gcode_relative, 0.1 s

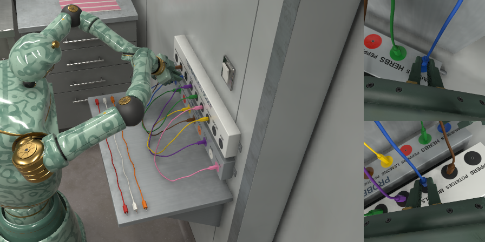R 654 140 216, 72 24 -65, -1 94 34, 13. L 653 272 95, 73 -16 -67, -1 97 -24, 13. Base. Camera 220 -1159 1269, 24 68 -69, 96 -29 5

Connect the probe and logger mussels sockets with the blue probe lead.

T1 G91 G1 X2.4 Y0.1 Z0.0 A0.0 B0.0 C0.0 S0.4
T2 G91 G1 X2.5 Y-0.3 Z-0.1 A0.0 B0.0 C0.0 S0.3
